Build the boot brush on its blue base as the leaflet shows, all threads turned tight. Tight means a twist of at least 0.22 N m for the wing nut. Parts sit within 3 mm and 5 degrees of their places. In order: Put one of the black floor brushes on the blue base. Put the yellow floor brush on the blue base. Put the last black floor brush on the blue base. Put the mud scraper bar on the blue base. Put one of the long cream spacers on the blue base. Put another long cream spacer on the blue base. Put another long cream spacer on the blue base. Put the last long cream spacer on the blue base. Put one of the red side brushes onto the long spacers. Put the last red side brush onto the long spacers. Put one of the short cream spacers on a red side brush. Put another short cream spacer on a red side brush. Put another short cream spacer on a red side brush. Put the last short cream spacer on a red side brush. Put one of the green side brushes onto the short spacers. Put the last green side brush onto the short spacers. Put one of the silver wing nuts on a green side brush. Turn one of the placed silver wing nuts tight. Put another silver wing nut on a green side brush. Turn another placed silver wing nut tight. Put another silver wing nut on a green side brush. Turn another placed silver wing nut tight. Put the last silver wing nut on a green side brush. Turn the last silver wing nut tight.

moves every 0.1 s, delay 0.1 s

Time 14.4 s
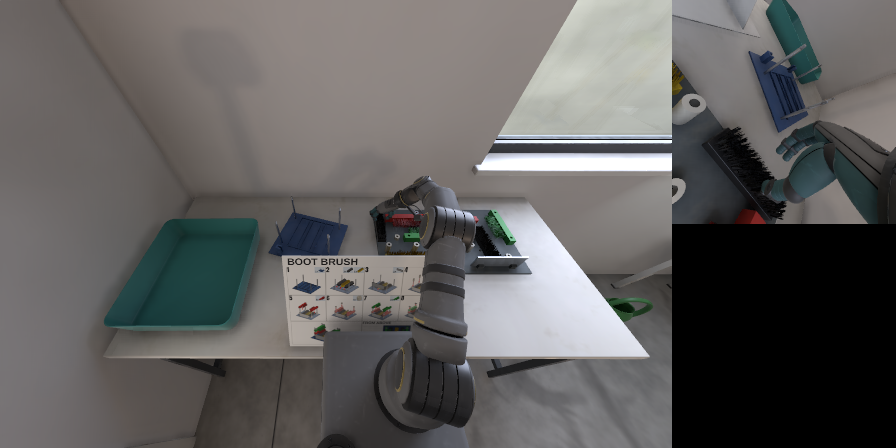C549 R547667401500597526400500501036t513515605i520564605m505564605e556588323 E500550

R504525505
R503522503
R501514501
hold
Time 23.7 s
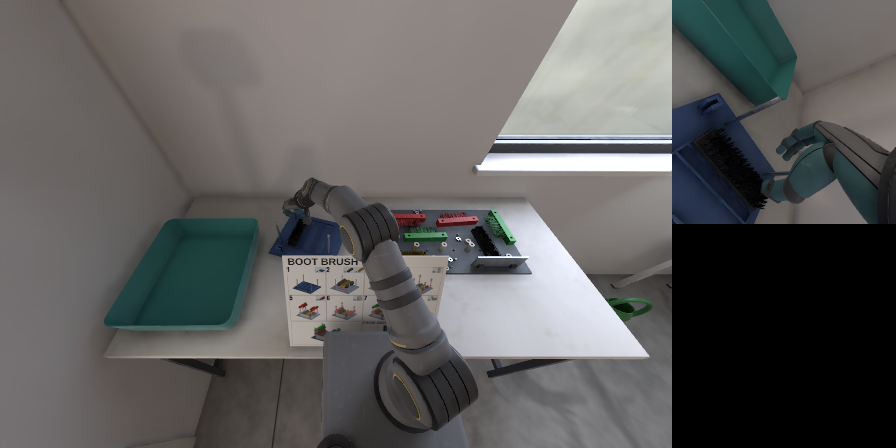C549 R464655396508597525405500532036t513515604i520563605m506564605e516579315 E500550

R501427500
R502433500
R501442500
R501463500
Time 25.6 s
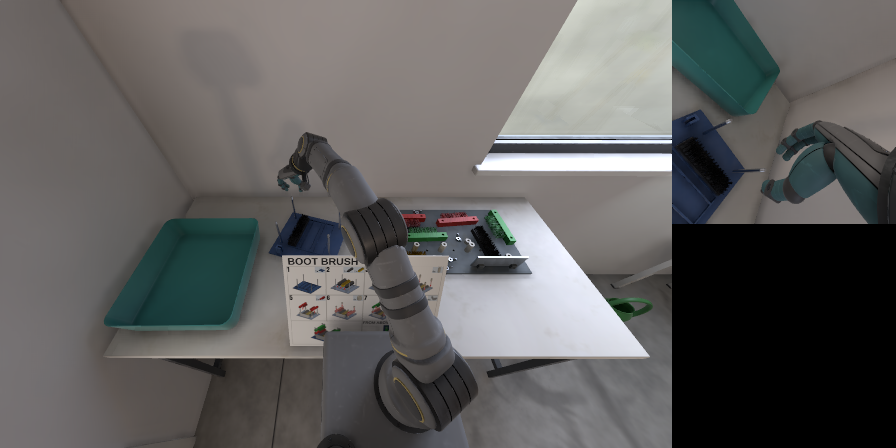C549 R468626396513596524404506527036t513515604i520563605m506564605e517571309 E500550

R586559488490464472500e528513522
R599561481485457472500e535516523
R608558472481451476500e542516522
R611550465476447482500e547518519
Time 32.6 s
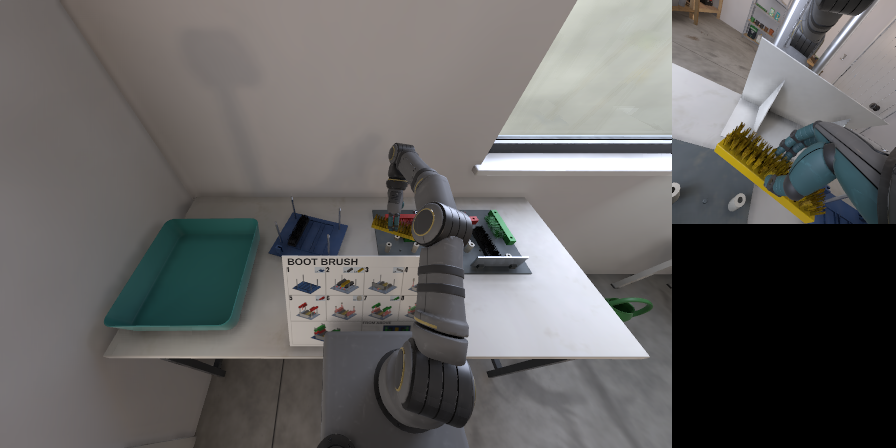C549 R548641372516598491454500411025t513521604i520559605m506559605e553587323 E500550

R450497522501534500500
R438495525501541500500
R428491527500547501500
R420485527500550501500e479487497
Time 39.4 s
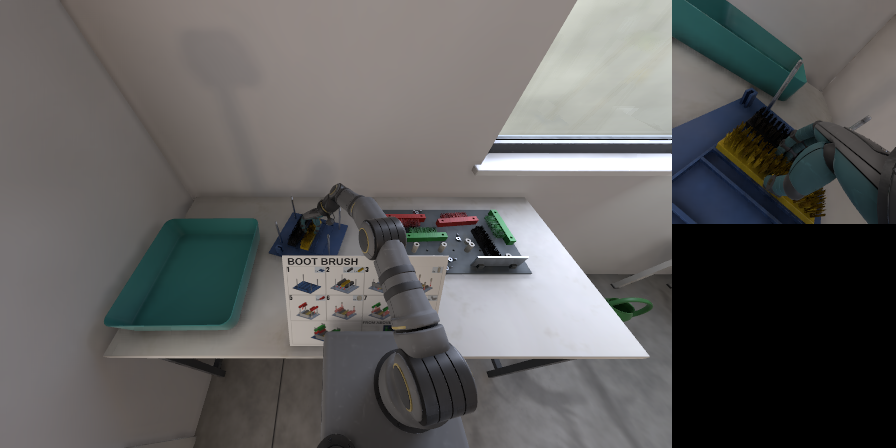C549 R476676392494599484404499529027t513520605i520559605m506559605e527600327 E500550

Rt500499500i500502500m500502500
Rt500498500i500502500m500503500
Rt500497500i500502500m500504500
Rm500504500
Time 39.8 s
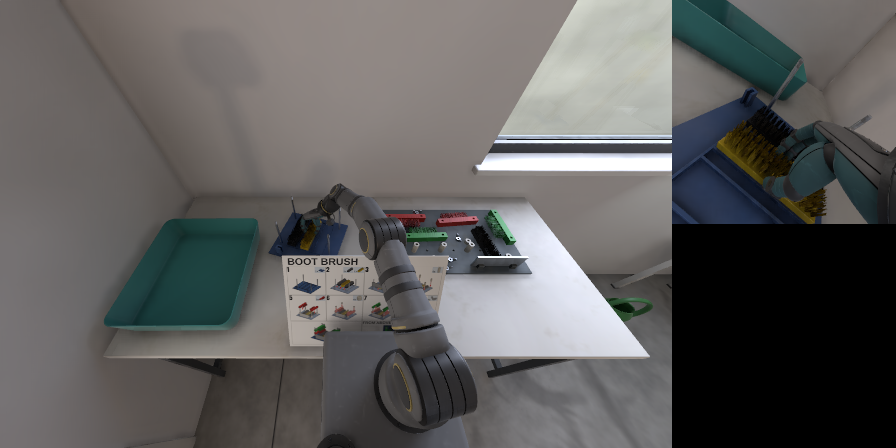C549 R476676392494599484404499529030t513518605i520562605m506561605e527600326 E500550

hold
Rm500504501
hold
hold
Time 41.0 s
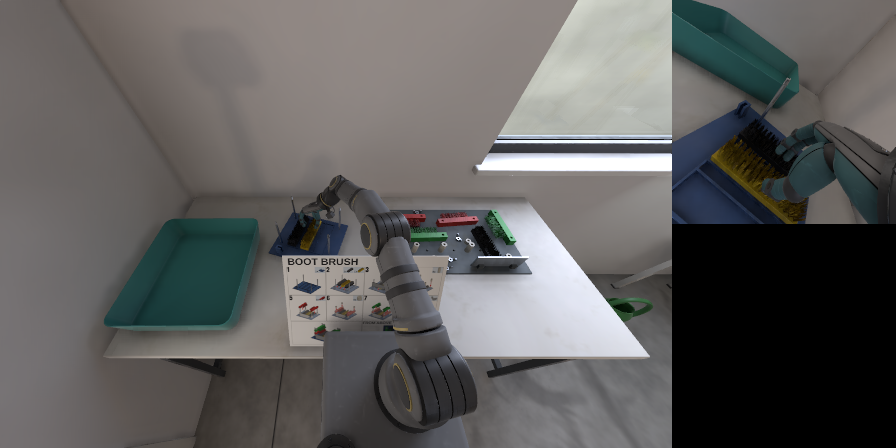C549 R476665392494599484404498529035t513516604i520563605m505564605e527594325 E500550

R501430500
R501428500
R501429499
R501435499
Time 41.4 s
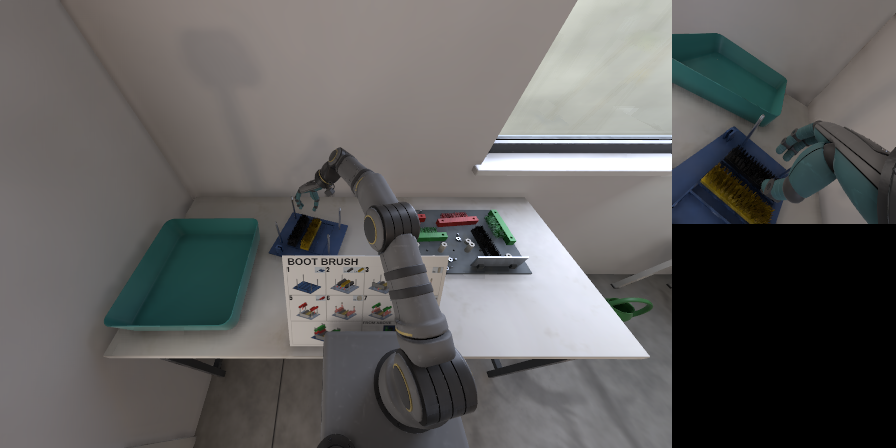C549 R476639392494599485404498529036t513515604i520564605m505564605e528583321 E500550

R500447499
R500470500
R501488500
hold
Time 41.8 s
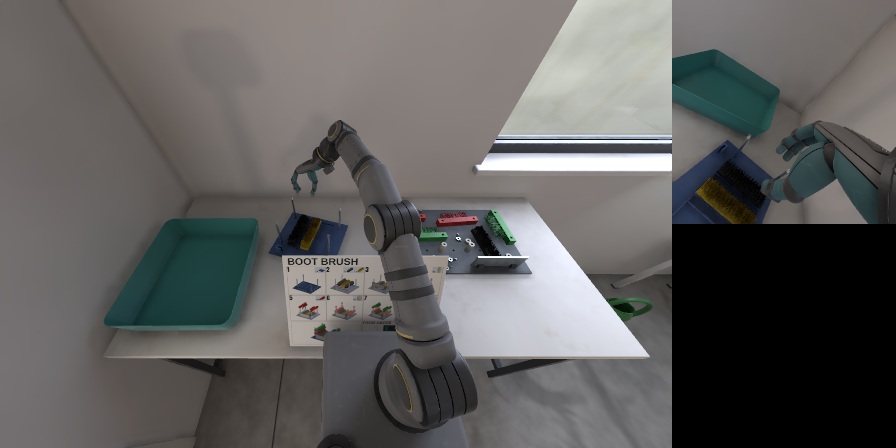C549 R476623392494599484404499529036t513515604i520564605m505564605e527581320 E500550

hold
hold
hold
R506502503499503499500
R516507508497509497500
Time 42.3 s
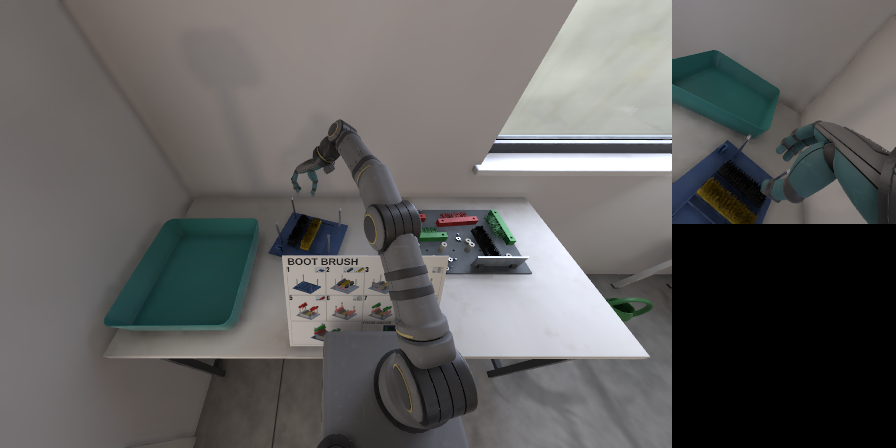C549 R476622392494599484404499529036t513515604i520564605m505564605e527581320 E500550

R531514514494517494500
R547520520492526492500
R563526524490534489500
R579530526489542487500e523501504
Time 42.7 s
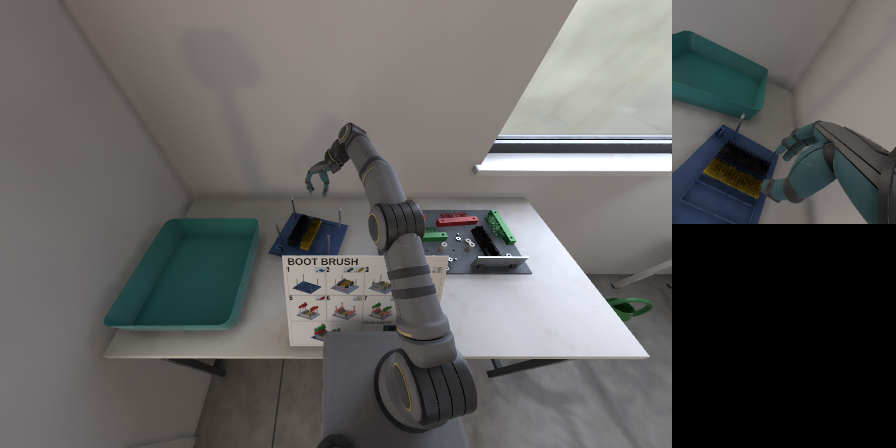C549 R489628398497597477415509552036t513515604i520564605m505564605e529581320 E500550

R593534526489548487500e528503505
R607536523490554486500e532502503
R618536518492558486500e534503502
R627536511495561486500e536503500
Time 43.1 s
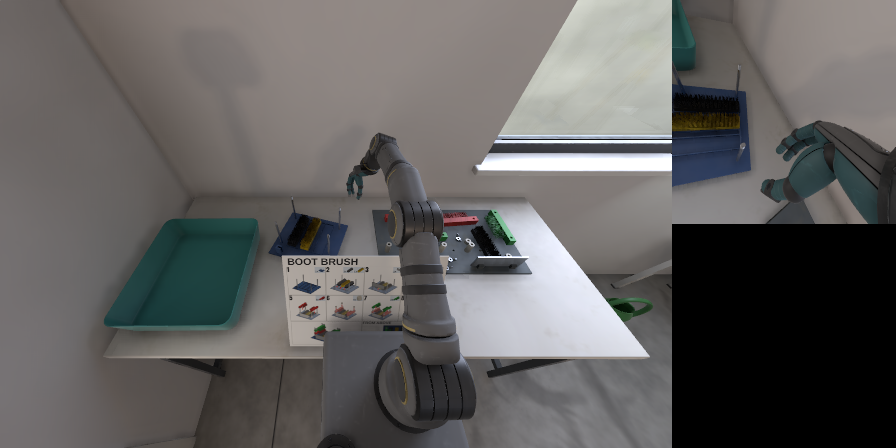C549 R524641406495594465464530588036t513515604i520564605m505564605e539582322 E500550

R633535502498562486500e537504497
R635532492502562487500e538502495
R633528483506560487500e539501492
R629524475508556488500e537503490
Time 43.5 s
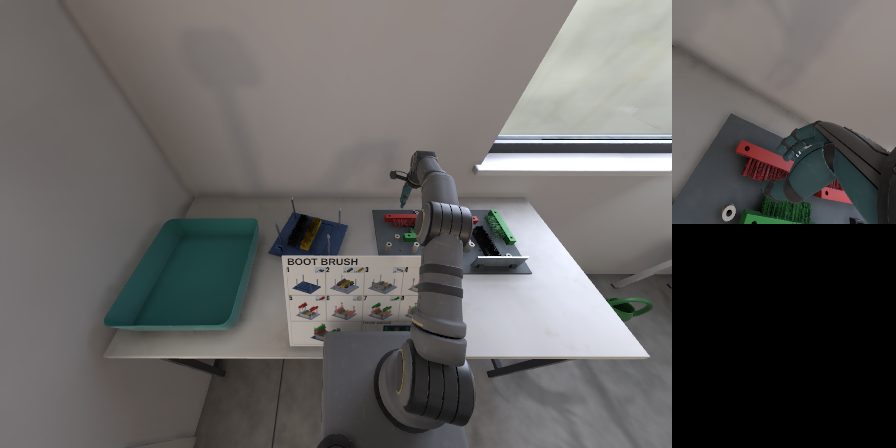C549 R572654407484595472542532585036t513515604i520564605m505564605e553584322 E500550

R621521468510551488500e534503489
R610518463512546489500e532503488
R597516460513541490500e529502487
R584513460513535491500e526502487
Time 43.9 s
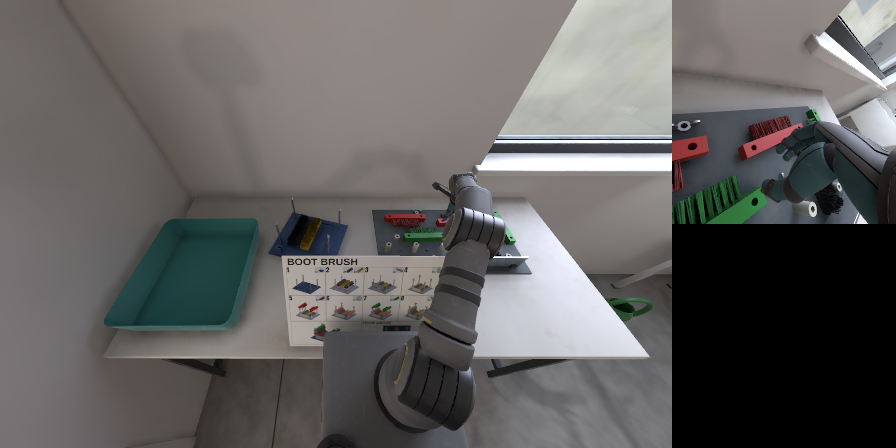C549 R616662395486599495589515544036t513515604i520564605m505564605e566585318 E500550

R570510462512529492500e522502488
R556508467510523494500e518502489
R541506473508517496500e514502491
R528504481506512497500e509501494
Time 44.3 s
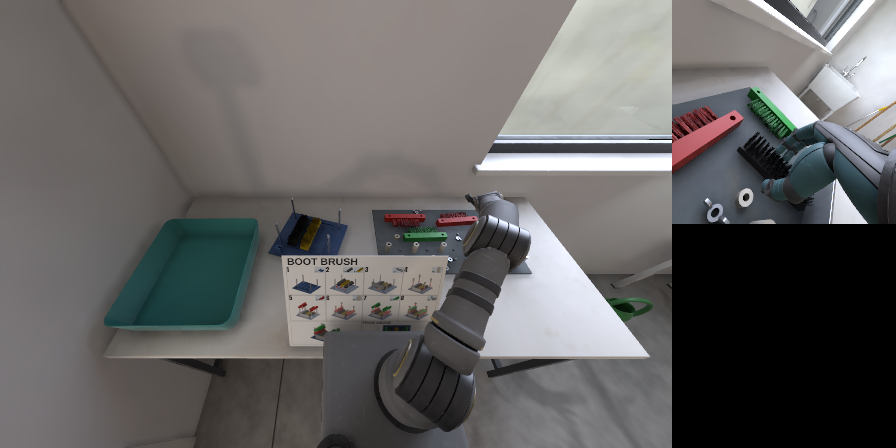C549 R641666383496599513599503510036t513515604i520564605m505564605e575586313 E500550

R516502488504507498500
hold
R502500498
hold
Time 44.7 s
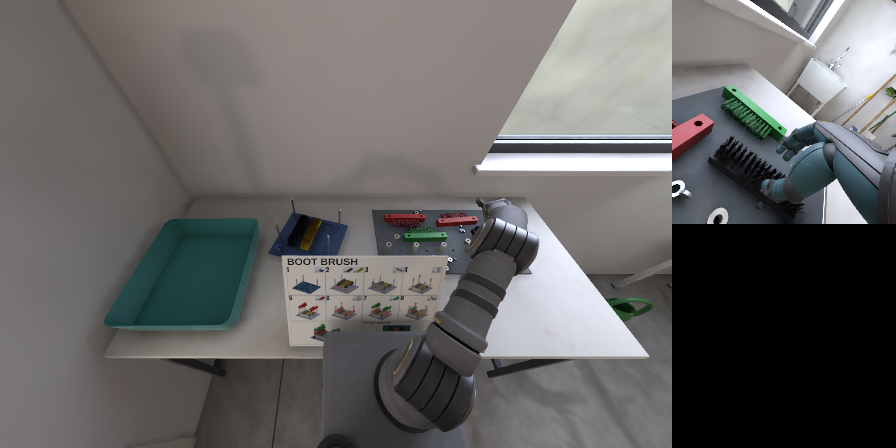C549 R647667379499598518600500502036t513515604i520564605m505564605e578586311 E500550

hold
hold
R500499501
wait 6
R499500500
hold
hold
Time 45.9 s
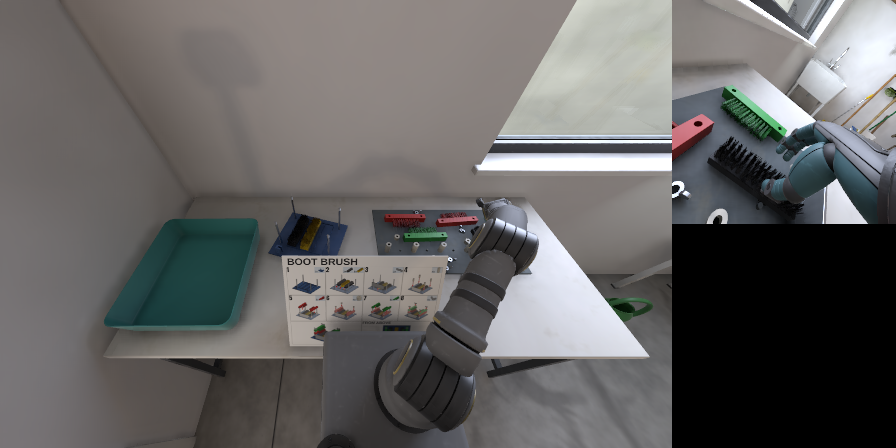C549 R647667379500598518600500502036t513515604i520564605m505564605e577586312 E500550

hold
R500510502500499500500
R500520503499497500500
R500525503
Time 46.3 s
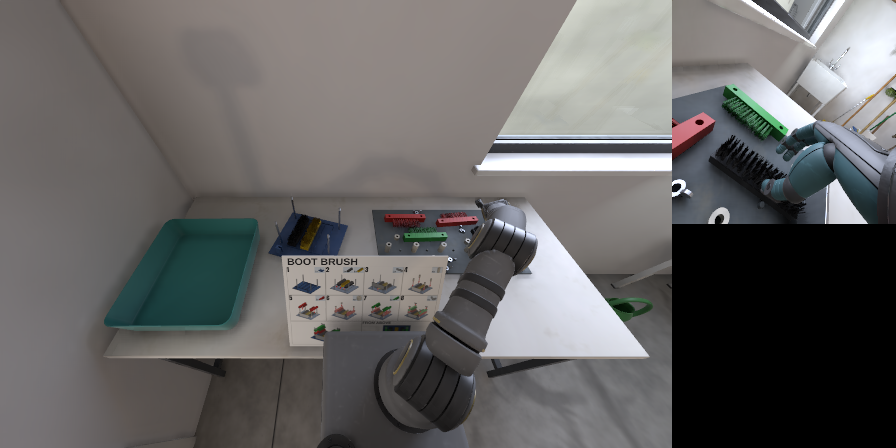C549 R647669379499598517600500503036t513515604i520564605m505564605e578587312 E500550

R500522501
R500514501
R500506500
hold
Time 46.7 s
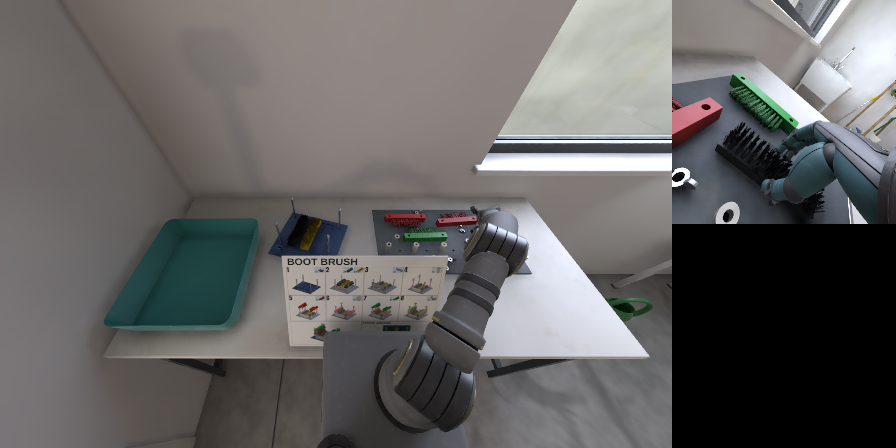C549 R647676379499599517600500505036t513515604i520564605m505564605e578592314 E500550

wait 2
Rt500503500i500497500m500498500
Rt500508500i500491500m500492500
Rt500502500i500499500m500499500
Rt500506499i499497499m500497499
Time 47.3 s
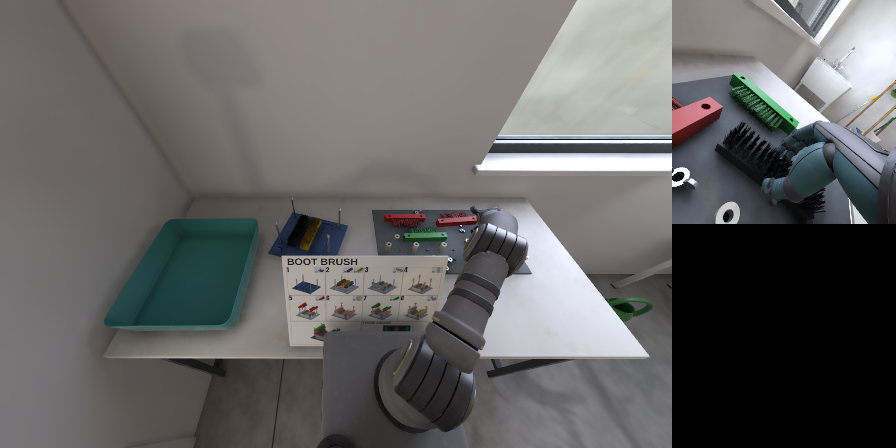C549 R647676379499599517600500505030t513518604i520561606m505561605e578593314 E500550

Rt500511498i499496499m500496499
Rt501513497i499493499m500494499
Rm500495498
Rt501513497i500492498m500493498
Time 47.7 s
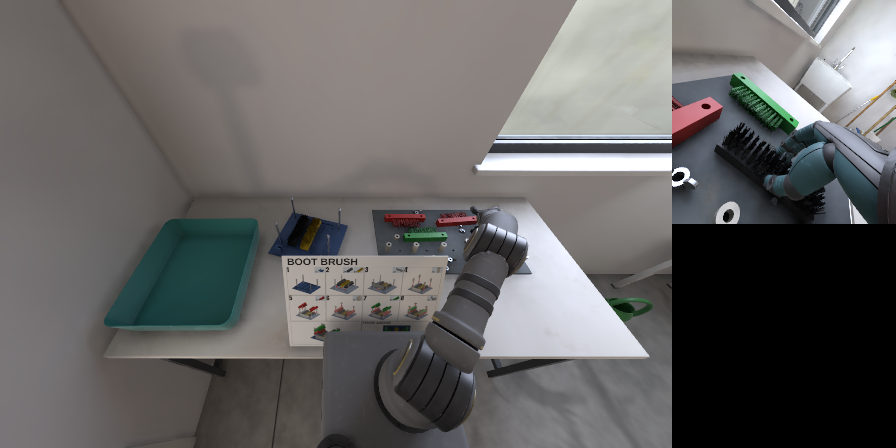C549 R647676379499599517600500505026t513521604i520559605m505560605e578593314 E500550

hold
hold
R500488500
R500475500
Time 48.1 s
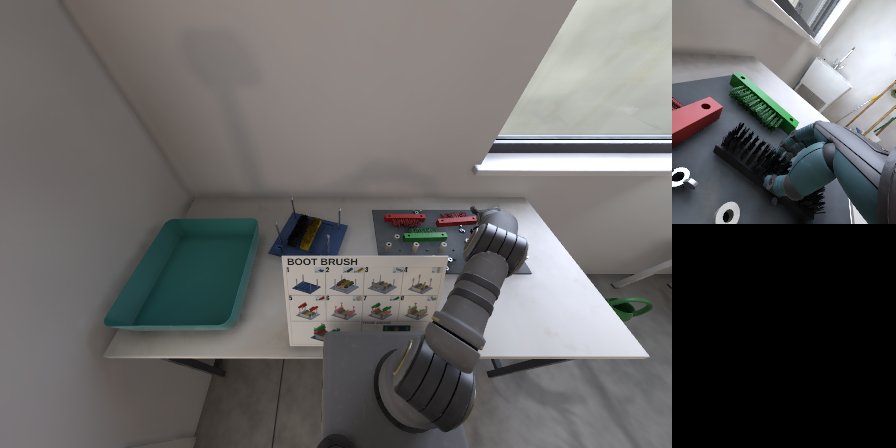C549 R647676379499599517600500505025t513521604i520558605m505559605e578593314 E500550

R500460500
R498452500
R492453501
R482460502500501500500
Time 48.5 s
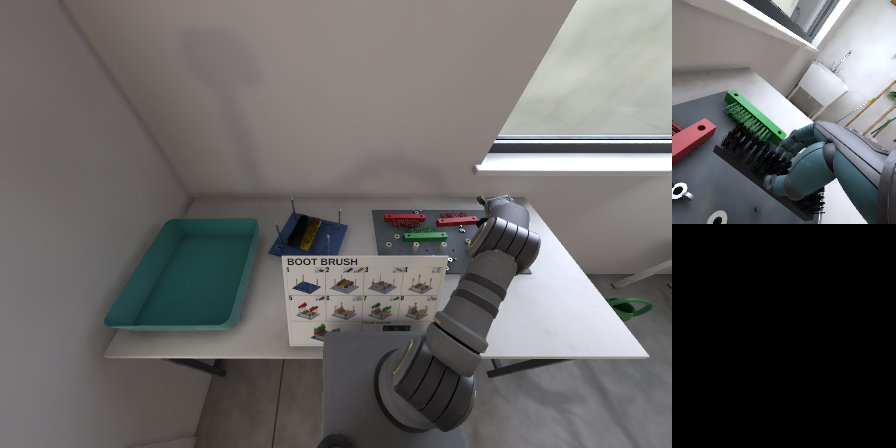C549 R647662379499599517600500505025t513521604i520558605m505559605e577585311 E500550

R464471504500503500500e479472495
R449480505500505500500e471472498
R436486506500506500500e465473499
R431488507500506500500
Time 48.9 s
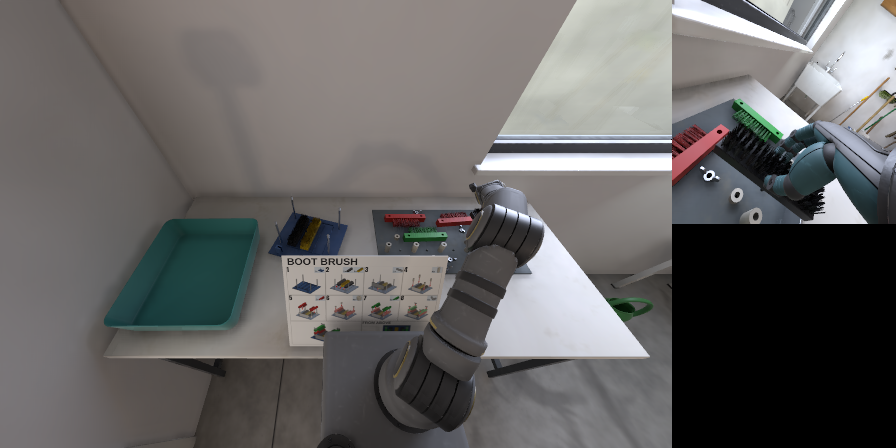C549 R633651381500598517600500501025t513521604i520558605m505559605e570575309 E500550

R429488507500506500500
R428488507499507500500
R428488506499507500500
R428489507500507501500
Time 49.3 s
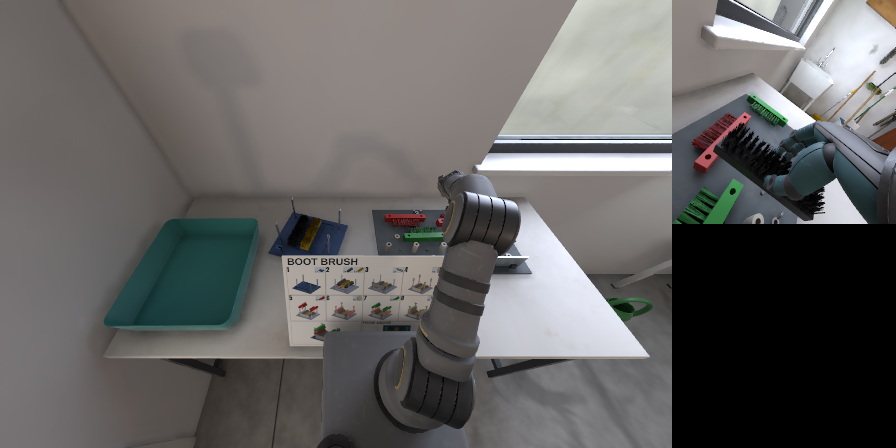C549 R606647383502598517600499492025t513521604i520558605m505559605e556567309 E500550

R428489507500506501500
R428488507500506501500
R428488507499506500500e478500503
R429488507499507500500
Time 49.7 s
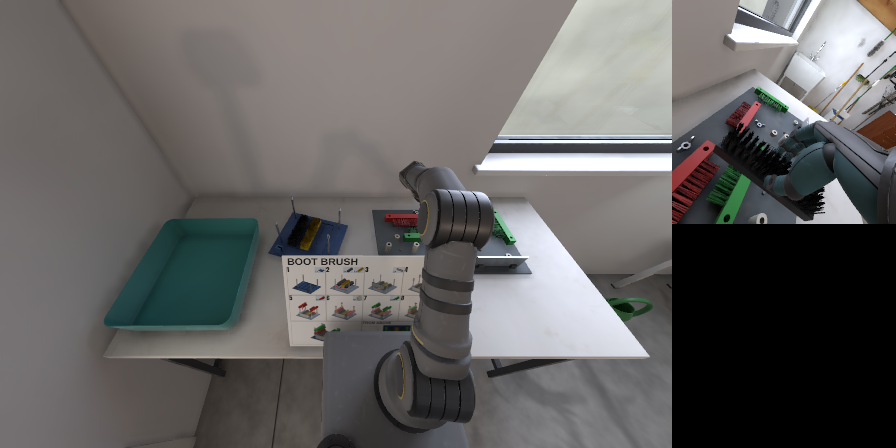C549 R580643386503598517599500484025t513521604i520558605m505559605e545564308 E500550

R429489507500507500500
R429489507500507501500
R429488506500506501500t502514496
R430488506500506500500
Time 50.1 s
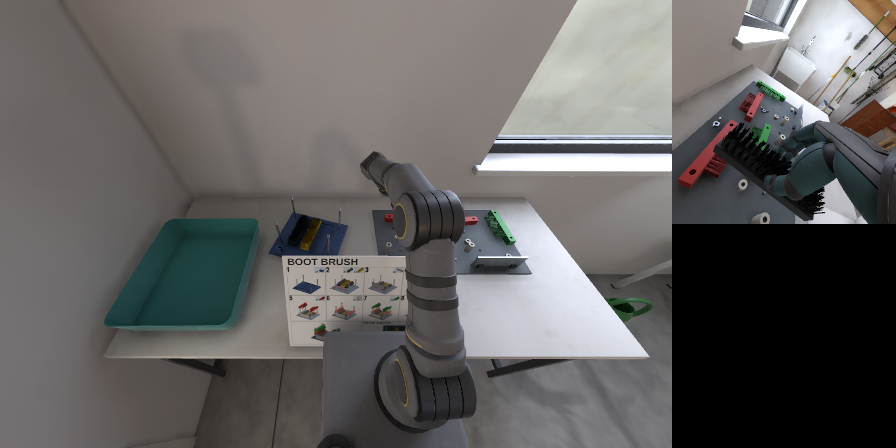C549 R553638389505598517597500475025t513521604i520558605m505559605e537566311 E500550

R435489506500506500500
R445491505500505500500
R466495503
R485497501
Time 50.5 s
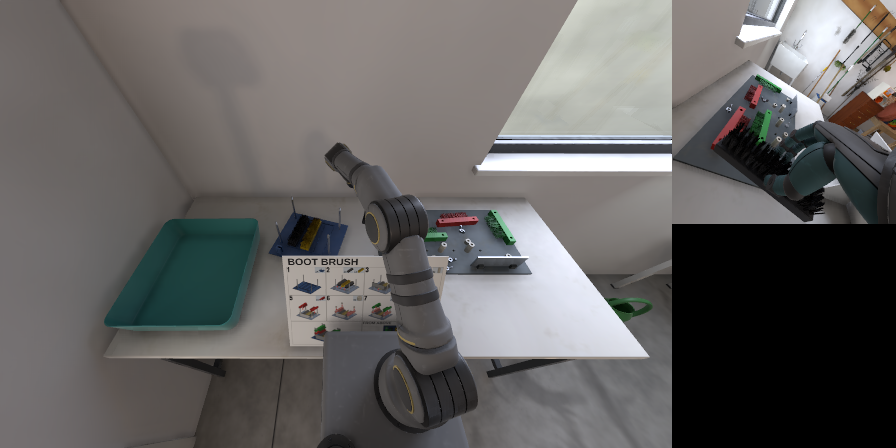C549 R530635390506598516595499469025t513521604i521558605m505559605e527573315 E500550

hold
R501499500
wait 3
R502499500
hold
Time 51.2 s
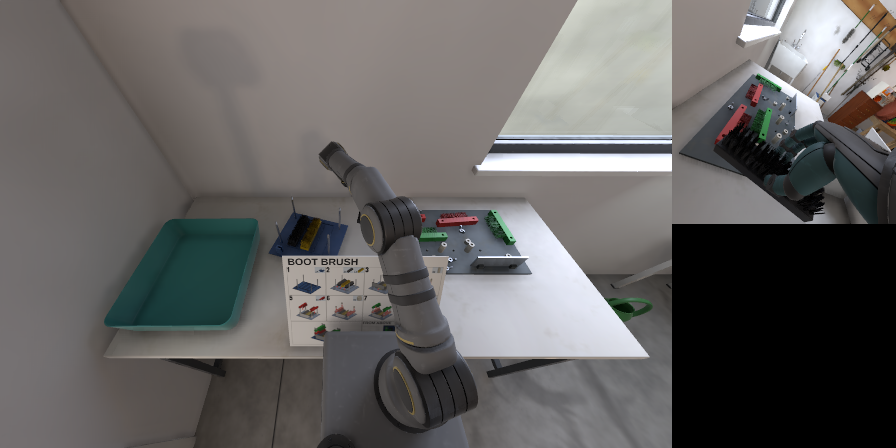C549 R528635391506598516595500469025t513521604i521558605m505559605e525575316 E500550

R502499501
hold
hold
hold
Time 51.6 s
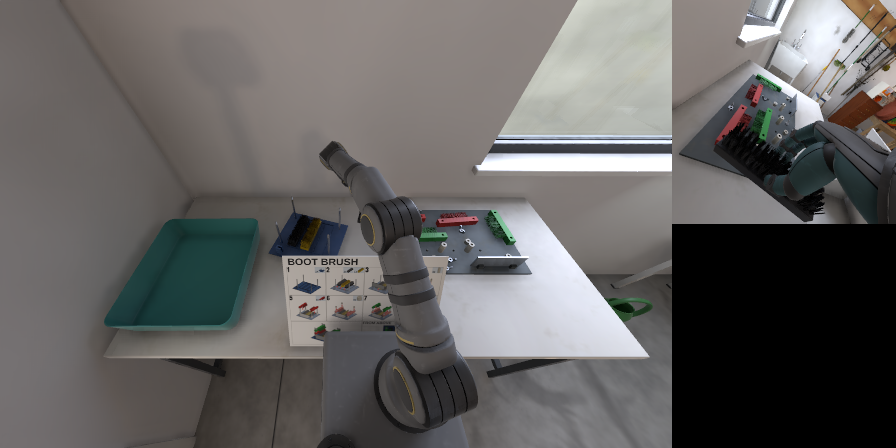C549 R528634391506598516595500469025t513521604i521558605m505559605e525575316 E500550

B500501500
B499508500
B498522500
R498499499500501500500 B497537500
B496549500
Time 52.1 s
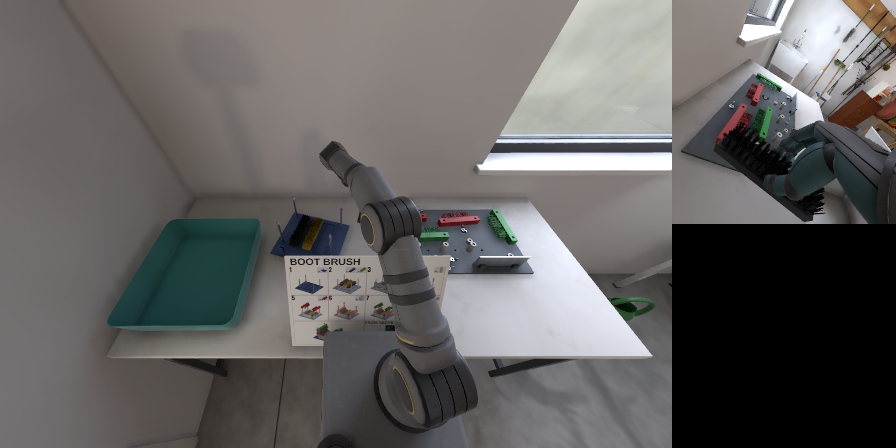C549 R528635391505598516595500469025t513521604i521558605m505559605e523576316 E500550

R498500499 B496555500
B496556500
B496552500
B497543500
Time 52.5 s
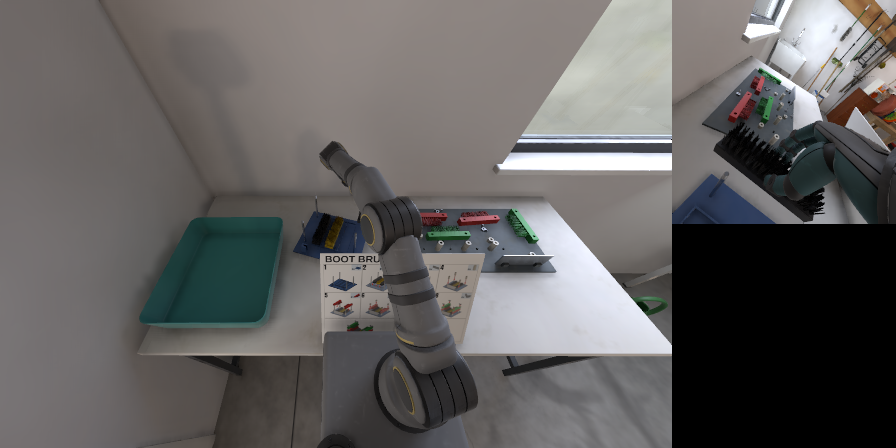C549 R528635391506598516595500468025t513521604i521558605m505559605e525575316 E500550

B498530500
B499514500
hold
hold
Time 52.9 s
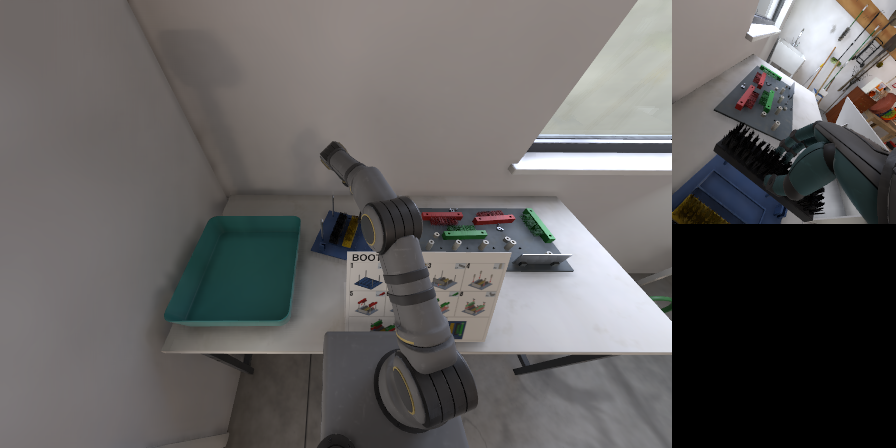C549 R529634391506598516595500468025t513521604i521558605m505559605e527575316 E500550

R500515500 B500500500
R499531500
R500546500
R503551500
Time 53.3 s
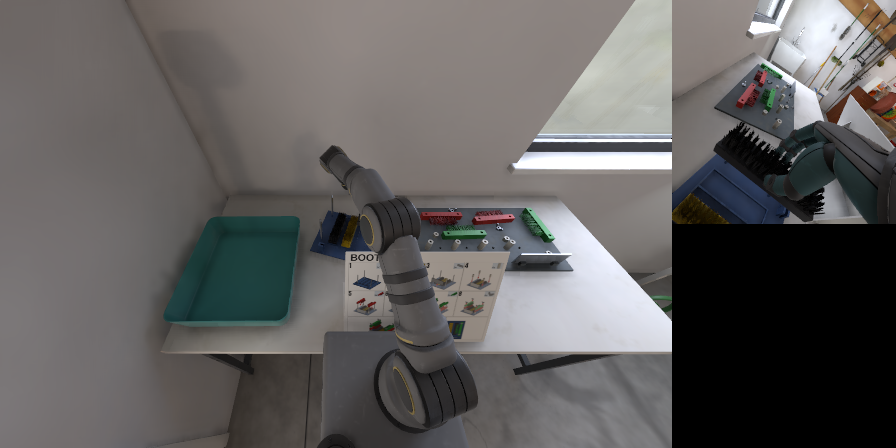C549 R529642391506598516595500468025t513521604i521558605m505559605e525578317 E500550

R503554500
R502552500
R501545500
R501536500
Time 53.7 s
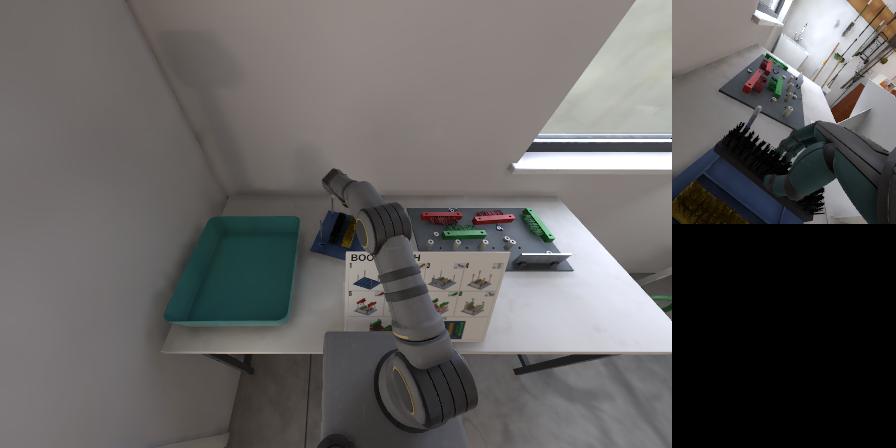C549 R529659391506599516595500468025t513521604i521558605m505559605e523584320 E500550

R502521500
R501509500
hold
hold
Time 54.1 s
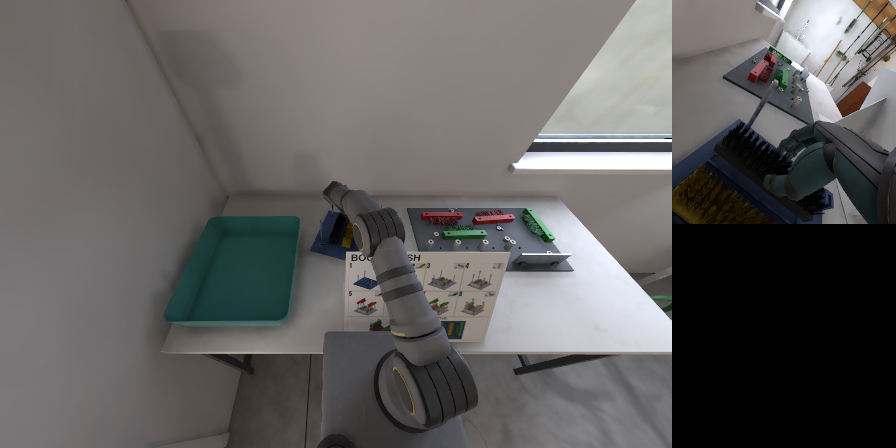C549 R529669391506598516595500468025t513521604i521558605m505559605e523589322 E500550

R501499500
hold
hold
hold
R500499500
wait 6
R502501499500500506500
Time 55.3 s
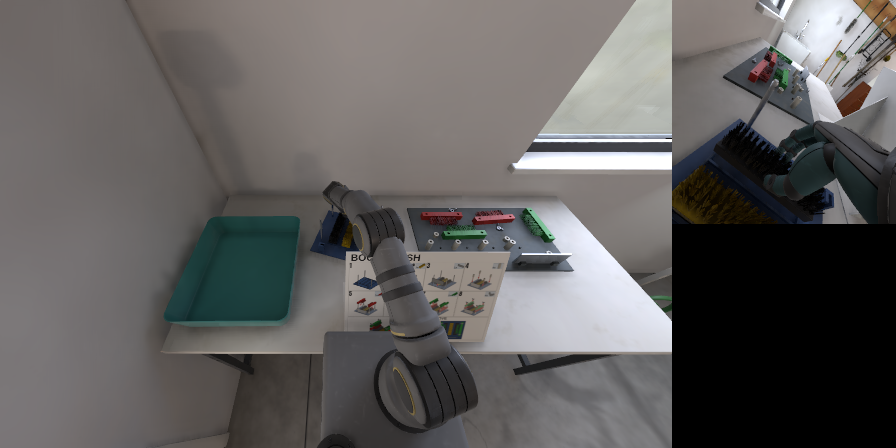C549 R529669391506598516595500468025t513521604i521558605m505559605e522589322 E500550

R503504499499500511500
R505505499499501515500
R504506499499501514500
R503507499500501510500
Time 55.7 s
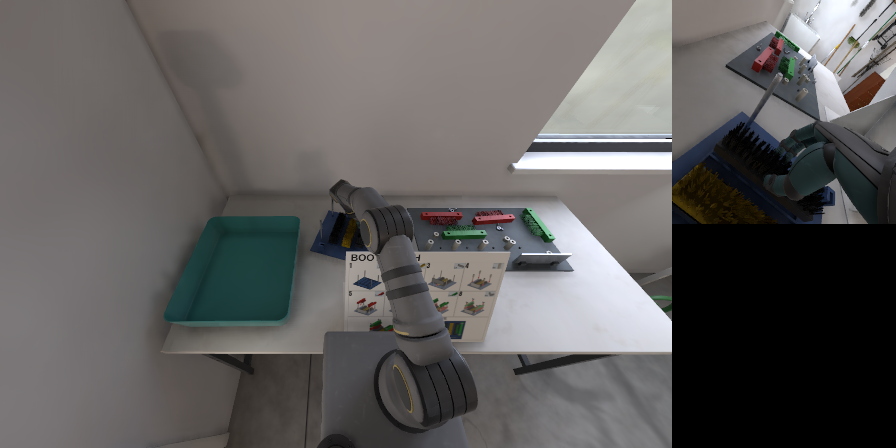C549 R529671391493599516594512467025t513521604i521558605m505559605e526587322 E500550

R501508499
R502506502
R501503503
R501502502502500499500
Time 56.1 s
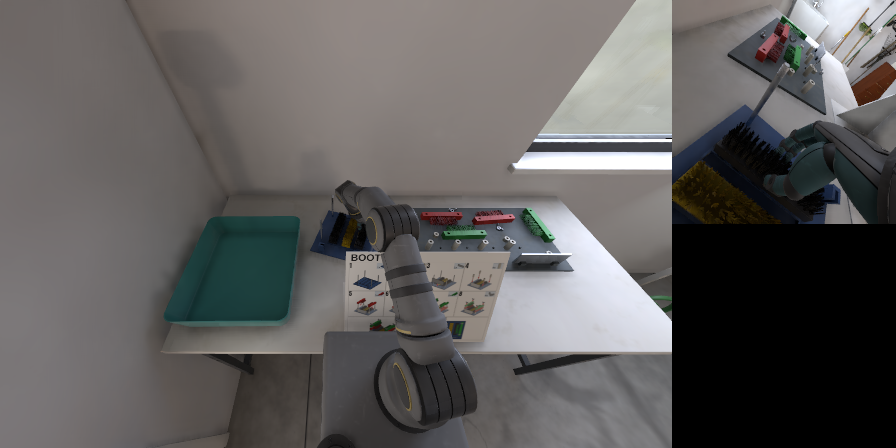C549 R530674391487598516592518466025t513521604i521558605m505559605e529586323 E500550

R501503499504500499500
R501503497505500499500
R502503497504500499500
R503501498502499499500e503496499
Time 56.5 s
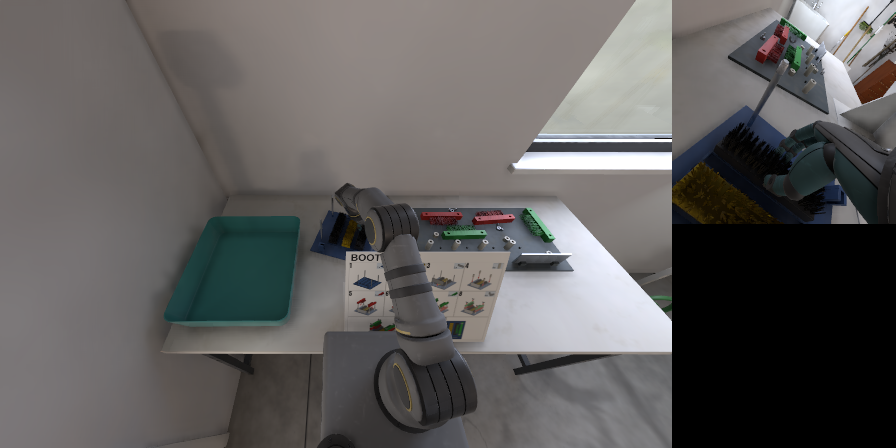C549 R530675391488597520593518467025t513521604i521558605m505559605e528586322 E500550

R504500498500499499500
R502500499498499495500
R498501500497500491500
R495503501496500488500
